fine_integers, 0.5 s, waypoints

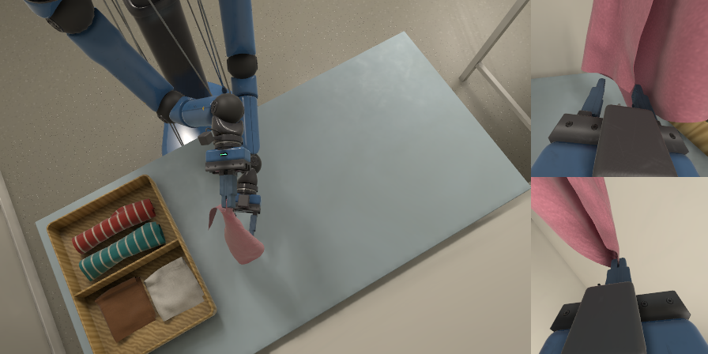R 669 -101 425, 87 -46 -14, 48 84 26, 2. L 688 -113 125, 82 -57 -4, -57 -82 0, 50. Base. Camera 932 -107 1318, -29 12 -95, 49 87 -4
66864,-10106,42538,6271,15923,-1679,181,68750,-11262,12501,19102,-6036,18456,5030,0,0,0

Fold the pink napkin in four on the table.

66856,-10104,42541,6262,15902,-1673,0,68749,-11262,12503,19101,-6036,18458,5030,-5,-5,-3
